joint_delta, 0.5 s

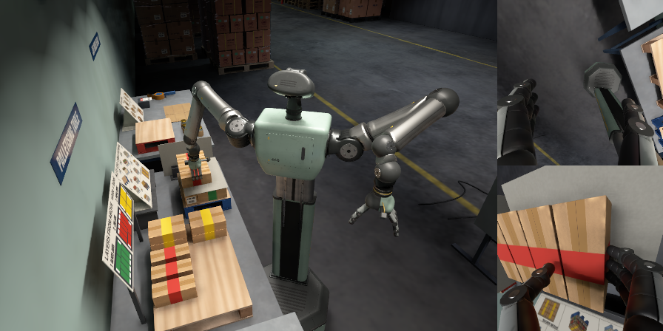R joints 59 134 -139 107 -25 -17 22, -195 -640 260, -33 -22 -92, 76 52 -40, 80, tips 0 -49 145, 23 48 147, 0 48 146, -23 48 146. L joints 3 127 9 140 -66 31 -121, 331 354 551, 0 0 -100, 0 -100 0, 126, tips 0 76 145, 23 -74 147, 0 -74 147, -23 -74 147. Torso joints 863. Base. Camera 1247 195 1364, -79 -26 -55, -30 95 -3

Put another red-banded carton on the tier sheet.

R305496618629585490463499t500499500i500500500m500500500r500498500 L500501502500500501501500 B500500500
